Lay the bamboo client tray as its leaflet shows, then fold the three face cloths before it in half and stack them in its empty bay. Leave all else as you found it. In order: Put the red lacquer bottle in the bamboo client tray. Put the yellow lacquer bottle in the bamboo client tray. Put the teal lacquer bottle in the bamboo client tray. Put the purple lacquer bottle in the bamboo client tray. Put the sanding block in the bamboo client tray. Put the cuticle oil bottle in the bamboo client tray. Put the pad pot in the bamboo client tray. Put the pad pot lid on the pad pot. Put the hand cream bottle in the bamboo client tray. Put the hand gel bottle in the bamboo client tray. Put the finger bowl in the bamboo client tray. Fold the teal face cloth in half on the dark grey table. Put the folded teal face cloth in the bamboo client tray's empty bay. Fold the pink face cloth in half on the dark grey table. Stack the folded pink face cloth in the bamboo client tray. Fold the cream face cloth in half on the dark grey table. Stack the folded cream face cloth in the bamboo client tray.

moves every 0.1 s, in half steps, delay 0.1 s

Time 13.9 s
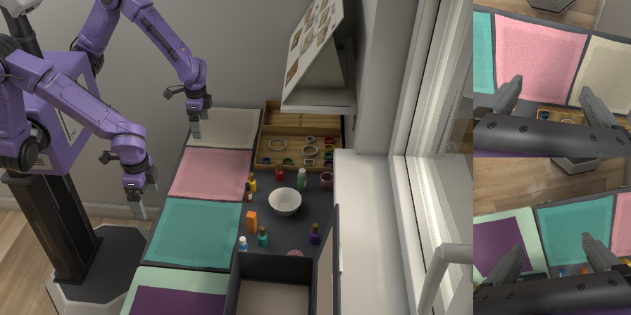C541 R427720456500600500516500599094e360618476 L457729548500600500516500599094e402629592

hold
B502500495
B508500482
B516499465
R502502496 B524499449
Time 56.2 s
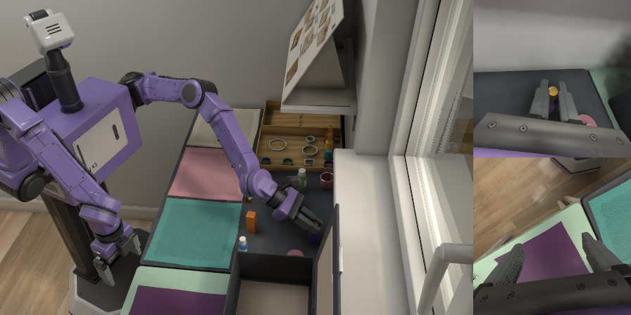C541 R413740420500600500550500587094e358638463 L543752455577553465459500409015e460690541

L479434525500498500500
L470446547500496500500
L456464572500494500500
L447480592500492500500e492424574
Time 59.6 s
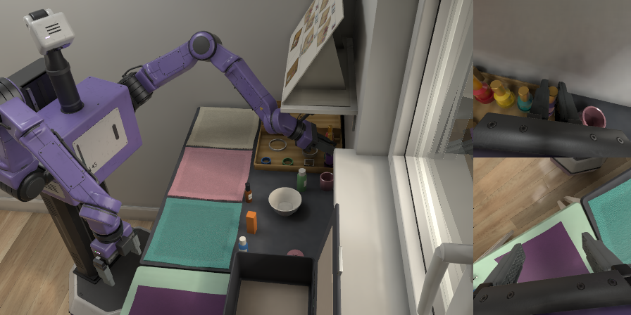C541 R413740420500600500550500587094e358638463 L566748534584553493492500400015e466674584

L498512502
L500514500
L500514500
L500516500
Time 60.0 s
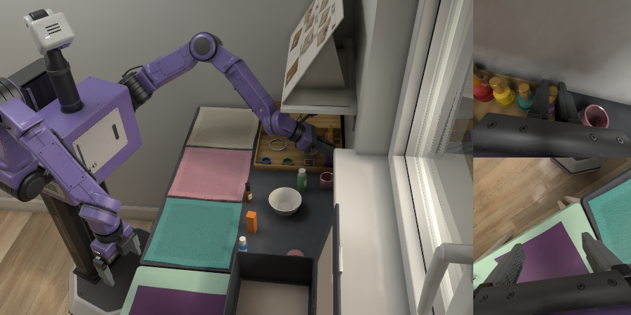C541 R413740420500600500550500587094e358638463 L566750534584553493492500400015e466675584

L500516500
L500516500
hold
hold
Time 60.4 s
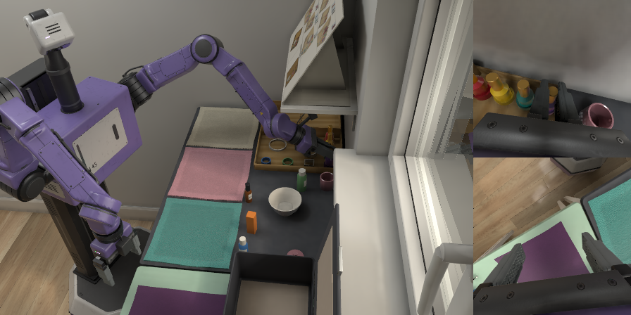C541 R413740420500600500550500587094e358638463 L566753534584553493492500400015e467676583

hold
hold
L500504500500500500511
hold
hold
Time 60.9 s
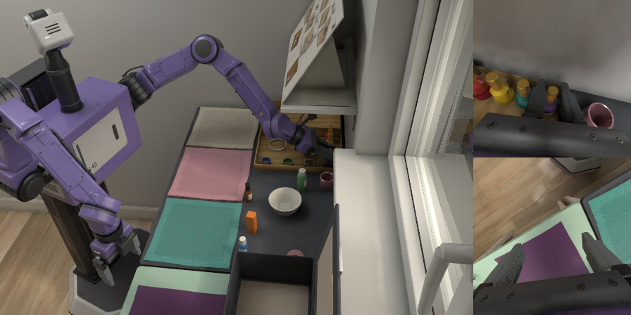C541 R413740420500600500550500587094e358638463 L566753534585553493492500400026e467677583

hold
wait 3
L488486501e495492514
L476474503
L464462502
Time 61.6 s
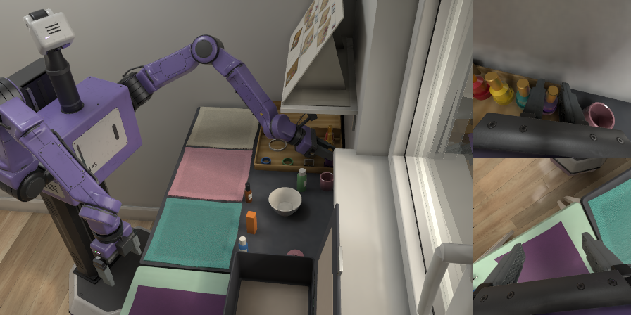C541 R413740420500600500550500587094e358638463 L566753534585553493492500400026e467677584

L456462500
L442470491500504500500
L429480482500506502500
L407488471500508502500e477470525
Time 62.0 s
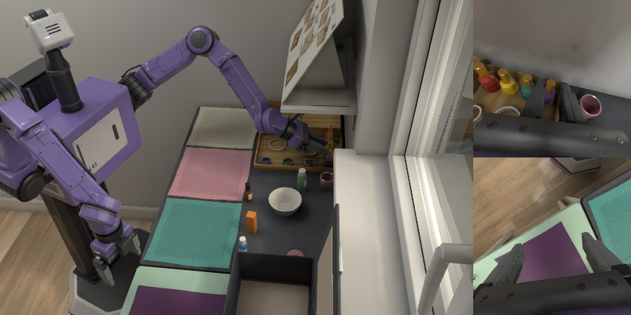C541 R413740420500600500550500587094e358638463 L558747534585553492491500400026e464671588

L394490463500510502500e475470521
L384492454500512502500e475472513
L384494446502512502500e478472499
L391496437502510504500
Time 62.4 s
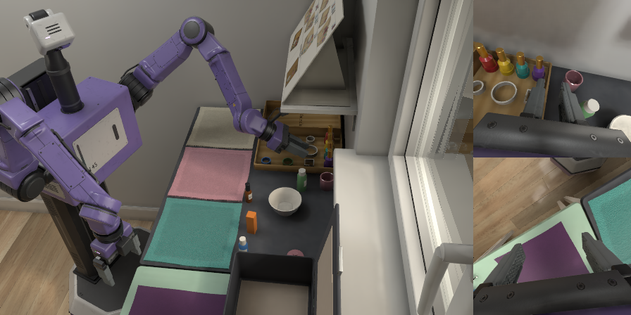C541 R413740420500600500550500587094e358638463 L540745528583554487485500401026e459665592

L398498425502510504500
L408502413500510504500
L417502404500510504500e493484432
L425504398502508506500e494490424
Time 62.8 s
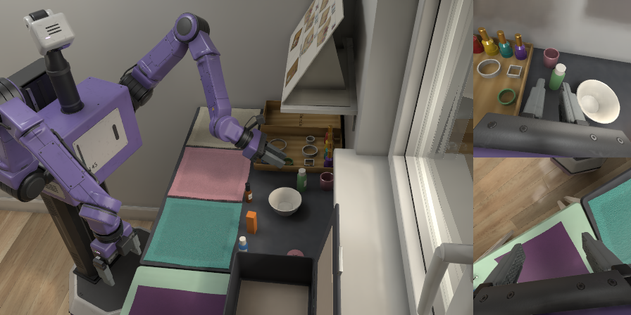C541 R413740420500600500550500587094e358638463 L521744515581555482479500402026e456660586

L431504397502508506500e492494420
L433504395502508506500e488498415
L433504395502508506500e486502417
L435504397502508506500e484506421
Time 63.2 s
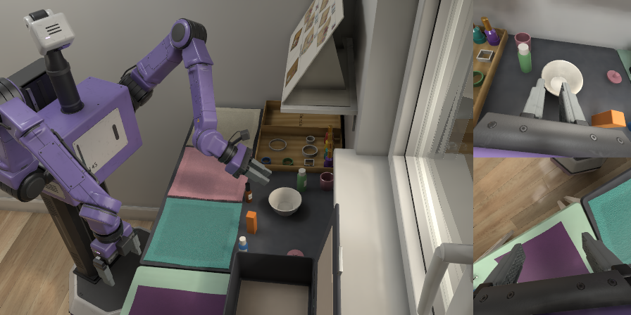C541 R413740420500600500550500587094e358638463 L508745496579558479474500403026e454659571

L437504403500508504500e484508427
L446504415500508504500
L455504430500506504500
L466502448500506504500
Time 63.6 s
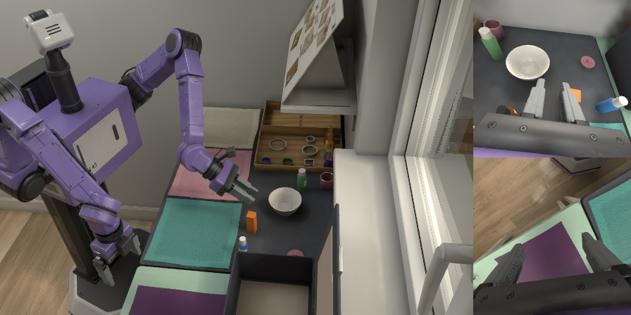C541 R413740420500600500550500587094e358638463 L497745479576560476470500405026e451660558

L476502463
L485500479
hold
hold
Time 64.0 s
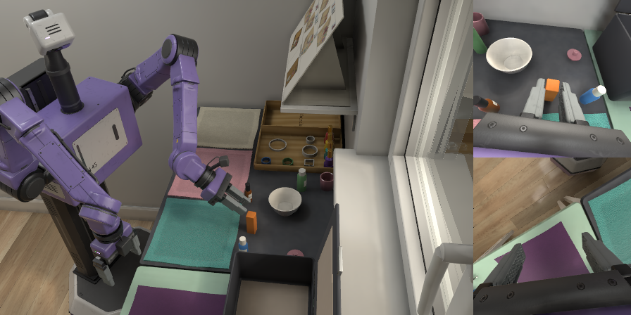C541 R413740420500600500550500587094e358638463 L492746471574562474467500406026e449661552

hold
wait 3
L502498502
hold
hold
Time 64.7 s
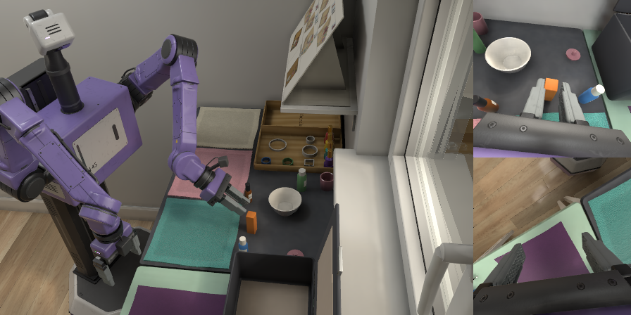C541 R413740420500600500550500587094e358638463 L492746471574562474467500406026e449661552

L500500500
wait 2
L506510498500500500514
L514520495
L518528493e517524489
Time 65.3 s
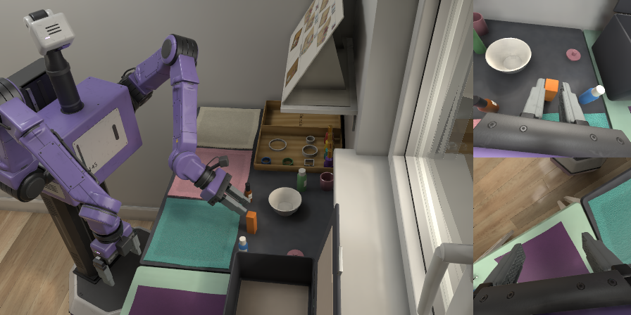C541 R413740420500600500550500587094e358638463 L492746471574562474467500406026e449661552

L518530493500502500500
L518528493
L516528495
L514526495
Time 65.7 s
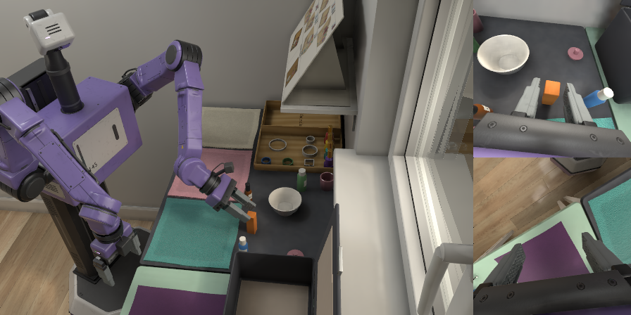C541 R413740420500600500550500587094e358638463 L496751470574562474466500406040e452665550

L512524497
L510516496
hold
hold
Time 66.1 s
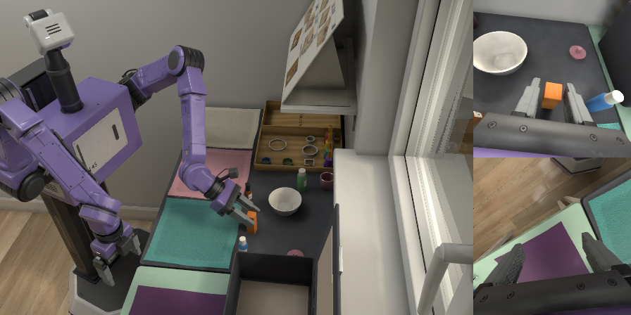C541 R413740420500600500550500587094e358638463 L498755469574562473466500406040e453668548

hold
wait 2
L500498500500500500497
L500498500500500500496
L498500500500500500497
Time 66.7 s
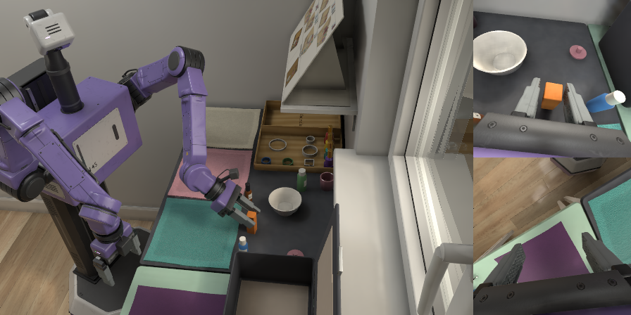C541 R413740420500600500550500587094e358638463 L498756469574562473466500406037e453668548

hold
L500500500500500500497
hold
L500500502500500500497
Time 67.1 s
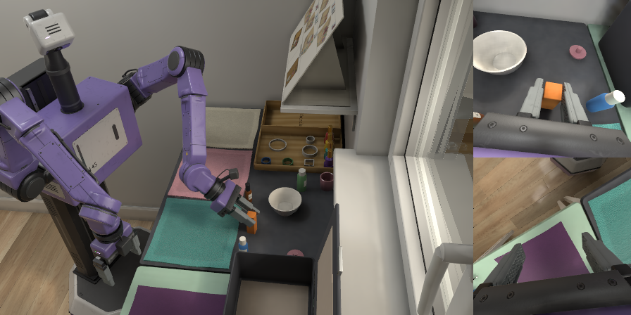C541 R413740420500600500550500587094e358638463 L498756469574562473466500406031e453668548

hold
L500500500500500500497
hold
L500500500500500500497
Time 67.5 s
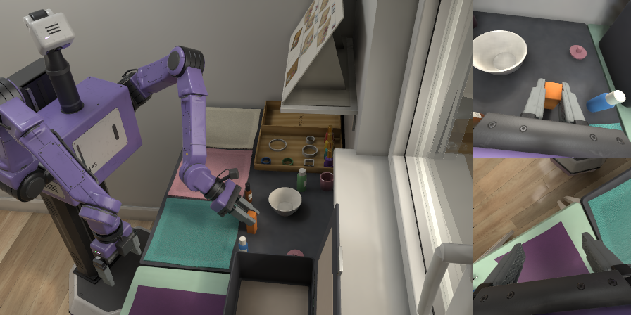C541 R413740420500600500550500587094e358638463 L498756469574562473466500406025e453668548

hold
hold
hold
L500482500
L500462500
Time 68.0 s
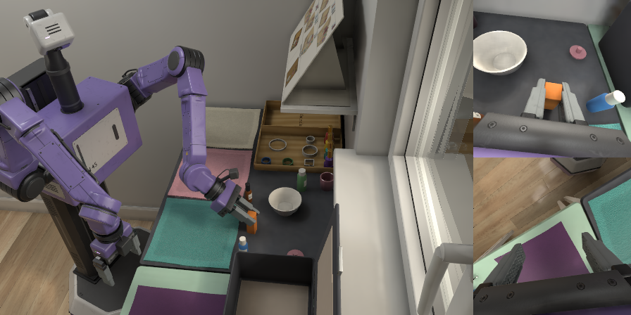C541 R413740420500600500550500587094e358638463 L498756469574562473466500406025e453668548

L500442500e495474526
L502434504e494472532
L511436521500498500500e498472542
L524446539
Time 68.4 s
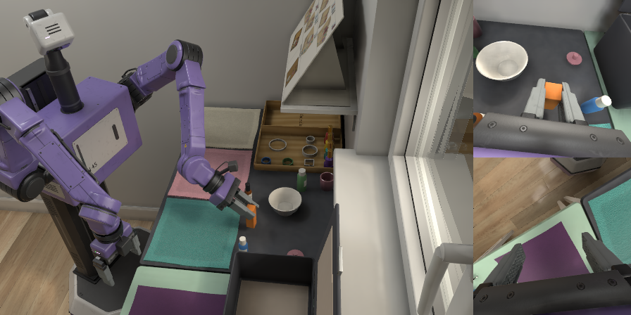C541 R413740420500600500550500587094e358638463 L498747469574562473466500406025e452664551

L539464566500494500500
L550480589500492500500
L557490603500492500500e516488583
L557496609500492500500e518496589
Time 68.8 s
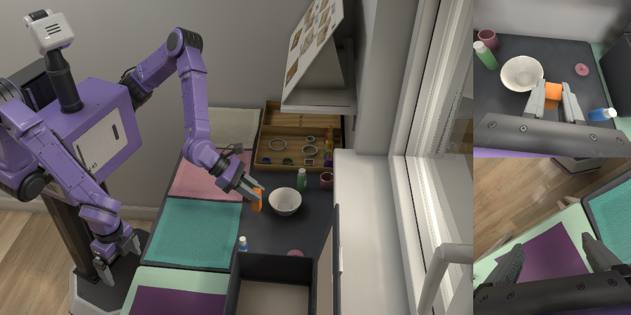C541 R413740420500600500550500587094e358638463 L504740479575562475469500405025e453659562

L557500611500490500500e516502591
L555506611500490500500
L553510611500492500500
L551514613500492500500e506514586
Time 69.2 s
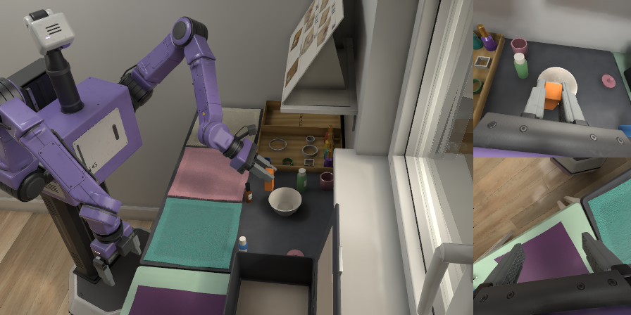C541 R413740420500600500550500587094e358638463 L514739499576561479474499403025e455659578

L553516611500492500500e506520588
L555518609500492500500e504524582
L563518601502494500500e503526570
L570518590502494500500e503528556
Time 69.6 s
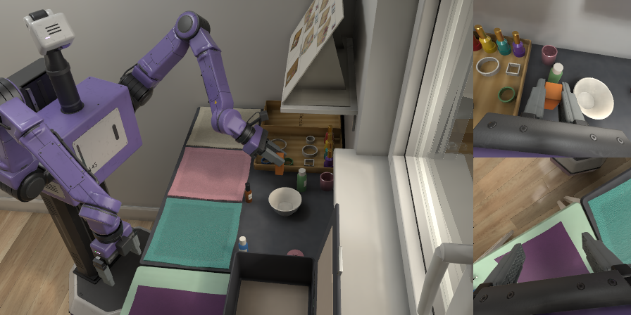C541 R413740420500600500550500587094e358638463 L524742519577562482478499402025e456662594

L575514572500494500500e508528536
L571514556500494500500e511524521
L562512537
L551510525
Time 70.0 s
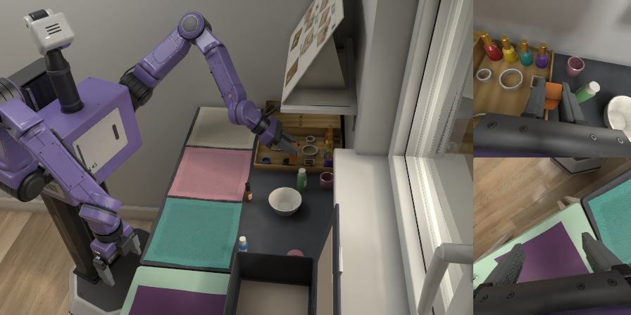C541 R413740420500600500550500587094e358638463 L537745533577562485482499402025e457667602

L543510514500498498500
L538510508
L534512504
L530510499500500500500
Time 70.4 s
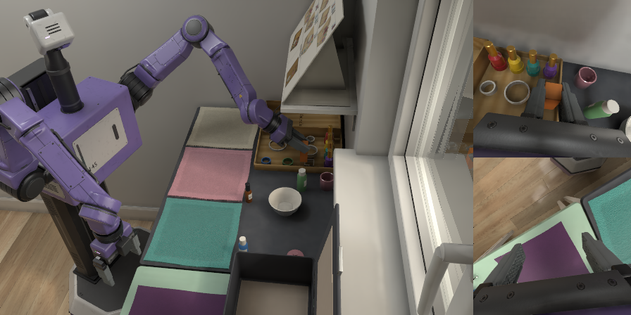C541 R413740420500600500550500587094e358638463 L545747536578561486483499401025e460670601

L520506499
hold
hold
hold
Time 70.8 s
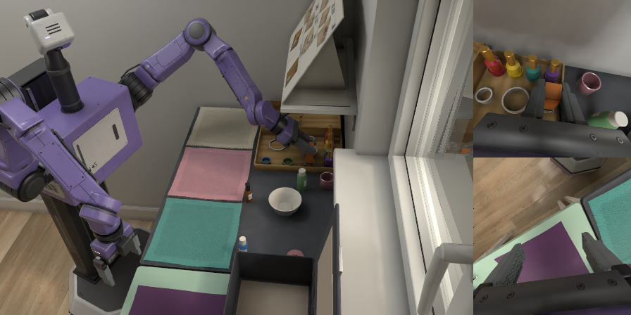C541 R413740420500600500550500587094e358638463 L550749536578562486483499401025e461671599

hold
L500504502
L500508502
L500514502
L500514500
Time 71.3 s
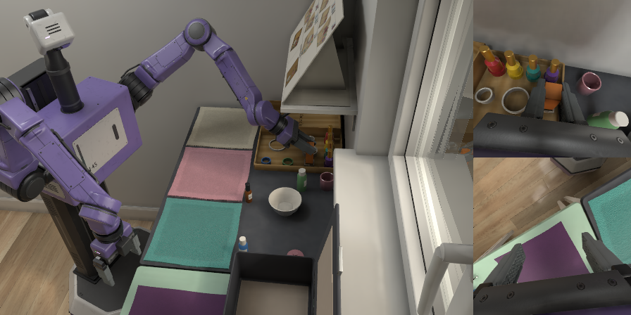C541 R413740420500600500550500587094e358638463 L550749537578561486483499401025e461671599

L500516500
L500516500
L500516500
L500514500
